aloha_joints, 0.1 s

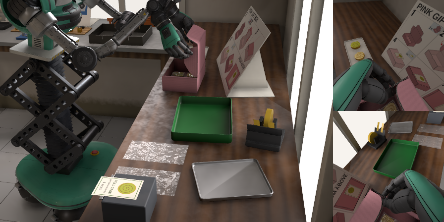R joints 51 1 -34 92 -9 -101 121, 634 -45 933, 56 40 -73, 27 -92 -29, 2, tips 15 36 125, 21 53 126, 4 53 126, -13 51 122, -28 49 109. L joints 48 18 -32 101 2 -104 125, 624 155 930, 59 -33 -73, -16 -94 29, 2, tips 16 -36 125, 22 -52 126, 3 -53 126, -13 -49 122, -27 -49 109. Torso joints 220. Base. Camera 967 -1565 1481, -24 85 -46, 97 26 -2
[0.846, 0.317, -0.564, 1.769, 0.031, -1.808, 2.189, 0.02, 0.016, -0.036, 0.125, 0.022, -0.052, 0.126, 0.003, -0.053, 0.126, -0.013, -0.049, 0.122, -0.027, -0.049, 0.109, 0.883, 0.023, -0.597, 1.600, -0.150, -1.766, 2.110, 0.02, 0.015, 0.036, 0.125, 0.021, 0.053, 0.126, 0.004, 0.053, 0.126, -0.013, 0.051, 0.122, -0.028, 0.049, 0.109, 0.220, 0.000, 0.000, 0.000]

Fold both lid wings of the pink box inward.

[0.714, 0.361, -0.586, 1.908, -0.076, -1.711, 2.311, 0.00, 0.015, -0.039, 0.124, 0.021, -0.049, 0.125, 0.004, -0.051, 0.125, -0.012, -0.047, 0.122, -0.027, -0.049, 0.109, 0.753, 0.073, -0.645, 1.741, -0.249, -1.670, 2.225, 0.00, 0.016, 0.041, 0.124, 0.021, 0.051, 0.125, 0.004, 0.049, 0.125, -0.012, 0.050, 0.121, -0.028, 0.049, 0.109, 0.220, 0.000, 0.000, 0.000]
